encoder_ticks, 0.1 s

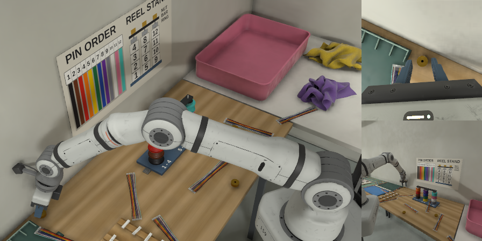R joints 32 68 59 5 33 -11, 725 -403 825, 31 -14 -94, -42 -91 0, 40. Torso joints 549. Base. Camera 627 495 1896, -27 -70 -66, -93 36 1
2411,2827,2720,2100,2421,1928,40,549,0,0,2048

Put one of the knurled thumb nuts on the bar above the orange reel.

2412,2828,2722,2101,2418,1926,40,549,0,0,2048
